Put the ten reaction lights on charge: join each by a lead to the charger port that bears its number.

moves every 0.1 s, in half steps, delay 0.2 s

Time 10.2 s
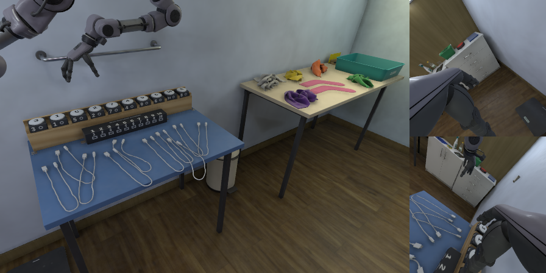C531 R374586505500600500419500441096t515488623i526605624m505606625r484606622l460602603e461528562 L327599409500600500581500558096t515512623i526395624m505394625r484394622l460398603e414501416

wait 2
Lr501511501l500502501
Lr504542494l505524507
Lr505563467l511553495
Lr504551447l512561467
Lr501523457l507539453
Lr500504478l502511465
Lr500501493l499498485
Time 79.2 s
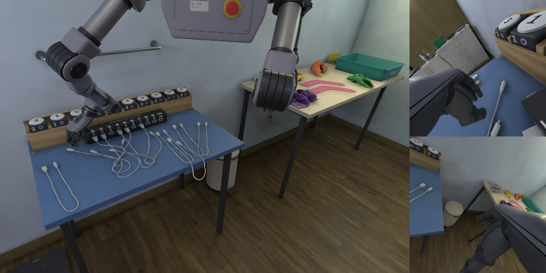C531 R577619495500600500512500599096t515488623i526605624m505606625r484606622l460602603e547553398 L363652474499600499577501563023t515472624i522434626m505434625r489460566l473463559e399547433

L422504418500496500500
L423512419500496500500
L427520427500496500500
L446532444500496500500
L467540465
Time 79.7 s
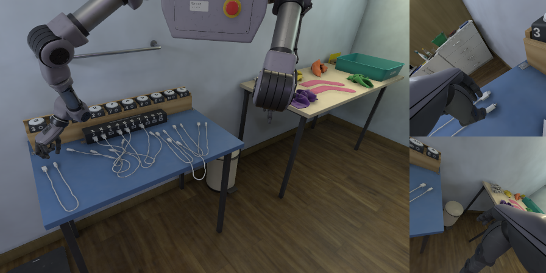C531 R577619495500600500512500599096t515488623i526605624m505606625r484606622l460602603e547553398 L343654453500600500575500566023t515472624i522434626m505434625r489460566l473463559e394540432

L489530486
L498512496
L500502500
hold
L501504502
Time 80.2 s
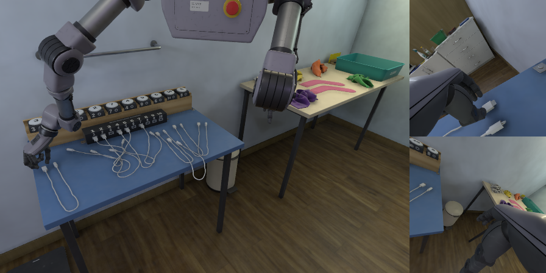C531 R577619495500600500512500599096t515488623i526605624m505606625r484606622l460602603e547553398 L338660448500600500574500567023t515472624i522434626m505434625r489460566l473463559e397546435

L501518502502502499500
L503534501502504499500
L503536501
L503526501i500502500m500501500
L498512501t500496500i499506500m500505500
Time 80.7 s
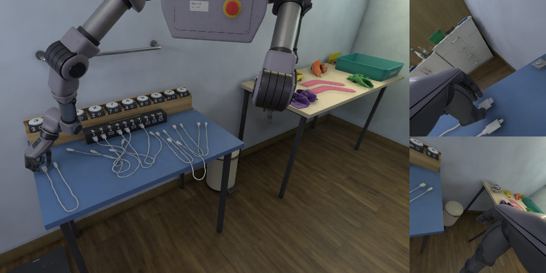C531 R577619495500600500512500599096t515488623i526605624m505606625r484606622l460602603e546553398 L339665448501600500575499566023t515472624i522434626m505434625r489460566l473463559e401552438

L500506500
Li500505500m500505500
L506508504t500497500i499506500m500505500
Lt500501500m500505500
Lt501500500i500502500m500501500
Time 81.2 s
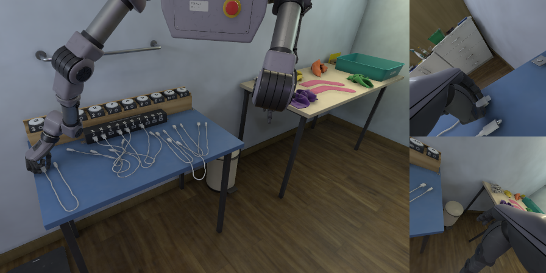C531 R577619495500600500512500599096t515488623i526605624m505606625r484606622l460602603e547553398 L338666448500600500576501566015t514470624i522439626m505440626r489460566l473463559e402554439

Lt502484496i499507497m500506497r500500499l500500499
Lt504469488i499514494m500511493r500500497l500500498
Lt505462481i498520490m500517490l500500497
L506504504t504464482r500500497
L506484504i498522491m500518491r500500497l500500498
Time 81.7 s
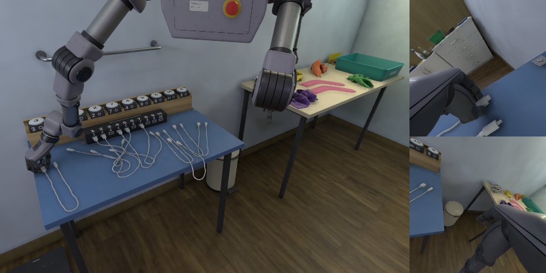C531 R577619495500600500512500599096t515488623i526605624m505606625r484606622l460602603e547553398 L338666448499600500576501566011t515467624i522440626m505441625r489460564l473463557e402554439

L509458505l500500498
L519436515m500519490r500500497l500500498
L535434532500502500500
L558456552500504500500r500499497l500499498
L573480563
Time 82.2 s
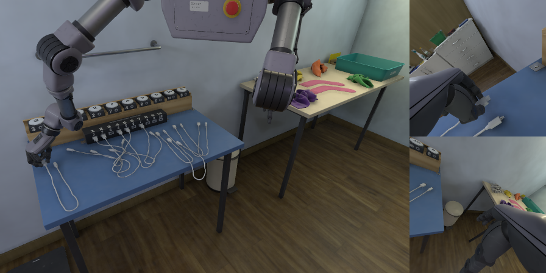C531 R577619495500600500512500599096t515488623i526605624m505606625r484606622l460602603e547553398 L342655452499600500576500565010t514466624i522441626m505441625r489460559l473463554e395541432

L579496571497502499500
L577502572497504499500r500499498l500499498
L577506572500504500500
L579506571500504500500
L578504569r500499499l500499499
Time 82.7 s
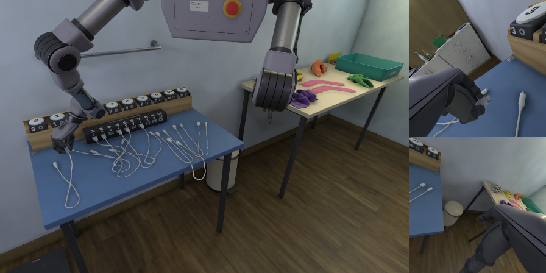C531 R577619495500600500512500599096t515488623i526605624m505606625r484606622l460602603e546553398 L364654471499600499578501563010t514466624i522441626m505441625r488458556l473461551e400546432

L577504572500504500500
L577506572
L576506570499502503500
L576506570499502503500
L574508571498504501500
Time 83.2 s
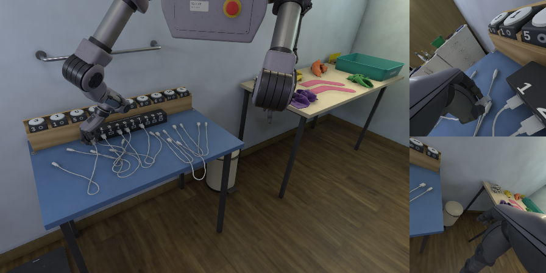C531 R577619495500600500512500599096t515488623i526605624m505606625r484606622l460602603e546553398 L382654487498600499579502561010t514466624i521441626m505441625r488457555l472460551e415561436

L559518567
L541526567501502502500
L511526555501502502500
L489518541
L484508521
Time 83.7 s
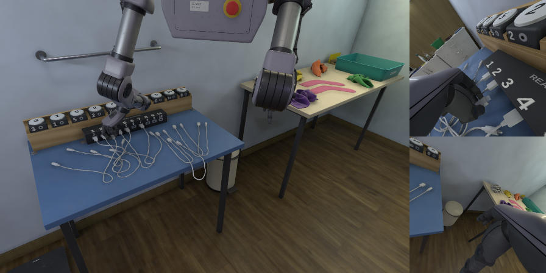C531 R577619496500600500512500599096t515488623i526605624m505606625r484606622l460602603e546553398 L395660506497600498581504559010t514466624i521441626m505441625r488457555l472460551e430573449

L492502506
Lt507465483
hold
hold
L496500506
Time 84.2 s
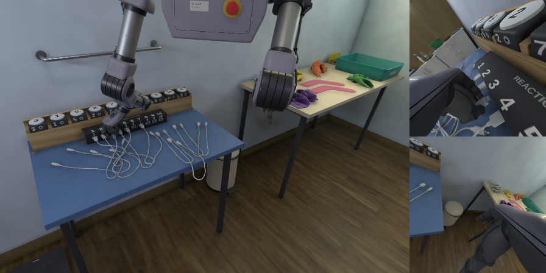C531 R577619495500600500512500599096t515488623i526605624m505606625r484606622l460602603e547553398 L393660507497600498581504559010t515467624i522441626m505441625r488457555l472460551e429574452

L492500511
L491500513
L492500511
L494500512
L494500512
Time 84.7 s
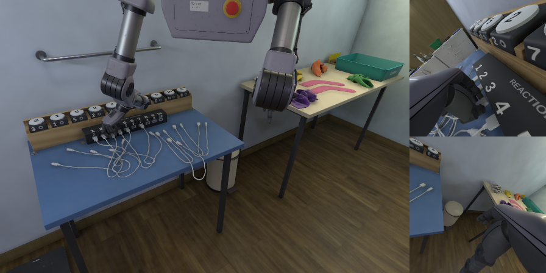C531 R577619495500600500512500599096t515488623i526605624m505606625r484606622l460602603e547553398 L391660509497600498581504559010t515467624i522441626m505441625r488457555l472460551e428574455

L494498514
L491496518
L490496520
L489496523
L488496526
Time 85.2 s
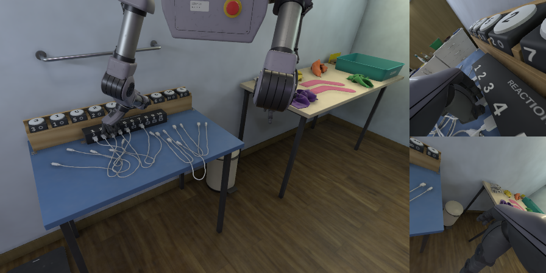C531 R578619495500600500512500599096t515488623i526605624m505606625r484606622l460602603e547553398 L391661510497600497581504559010t514467624i522441626m505441625r488457555l472460551e428575456

L487496528t506464482m500518490
L486494531
L488494526
L493496523
L492496524
